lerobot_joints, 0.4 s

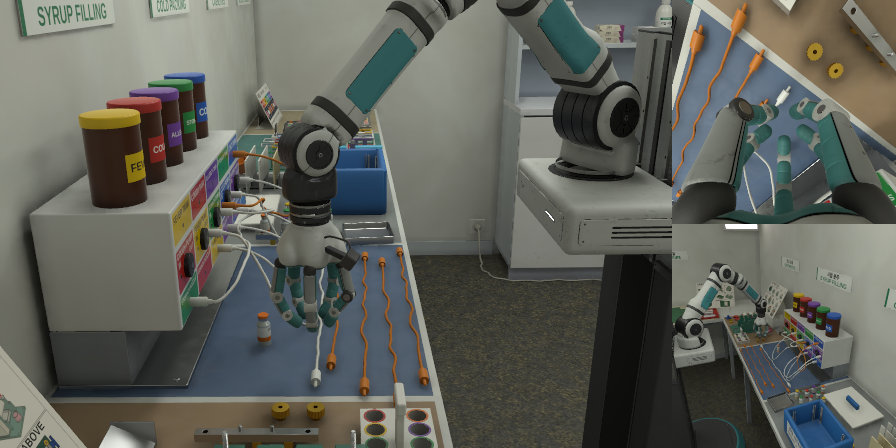R joints -29 37 97 2 45 45, 553 280 914, 0 3 -100, 95 -32 -1, 33, tips 0 -24 147, 23 -8 147, 15 20 147, -14 20 146, -23 -8 147. Torso joints 697. Base. Camera 496 1192 1375, 2 -94 -33, -100 -2 -2
{"j1.pos": -28.7, "j2.pos": 37.1, "j3.pos": 97.3, "j4.pos": 2.4, "j5.pos": 44.5, "j6.pos": 45.5, "grip.pos": 21, "thumb_x.pos": 0.0, "thumb_y.pos": -24.3, "thumb_z.pos": 146.8, "index_x.pos": 23.1, "index_y.pos": -7.8, "index_z.pos": 146.7, "middle_x.pos": 14.6, "middle_y.pos": 19.9, "middle_z.pos": 146.9, "ring_x.pos": -14.1, "ring_y.pos": 19.6, "ring_z.pos": 146.4, "little_x.pos": -23.0, "little_y.pos": -7.5, "little_z.pos": 146.5, "t1.pos": 697.1, "forward.pos": 0.0, "left.pos": 0.0, "turn_left.pos": 0.0}

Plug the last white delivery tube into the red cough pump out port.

{"j1.pos": -28.7, "j2.pos": 40.3, "j3.pos": 97.4, "j4.pos": 2.5, "j5.pos": 41.4, "j6.pos": 44.8, "grip.pos": 21, "thumb_x.pos": 0.0, "thumb_y.pos": -24.2, "thumb_z.pos": 146.9, "index_x.pos": 23.5, "index_y.pos": -7.8, "index_z.pos": 146.8, "middle_x.pos": 14.6, "middle_y.pos": 20.3, "middle_z.pos": 146.5, "ring_x.pos": -14.7, "ring_y.pos": 20.1, "ring_z.pos": 146.3, "little_x.pos": -22.8, "little_y.pos": -7.2, "little_z.pos": 146.2, "t1.pos": 697.1, "forward.pos": 0.1, "left.pos": 0.0, "turn_left.pos": 0.0}
